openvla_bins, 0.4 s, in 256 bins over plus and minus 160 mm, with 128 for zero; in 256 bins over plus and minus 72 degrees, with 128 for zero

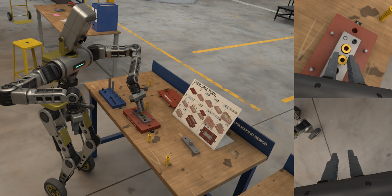R -366 165 1289, -10 85 52, 55 48 -68, 22. L -33 79 1696, 31 94 16, -66 33 -67, 21. Base. Camera 1032, 10 -85 -51

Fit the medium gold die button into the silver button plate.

128 128 128 128 128 128 52 127 131 129 128 128 128 0 128 128 128
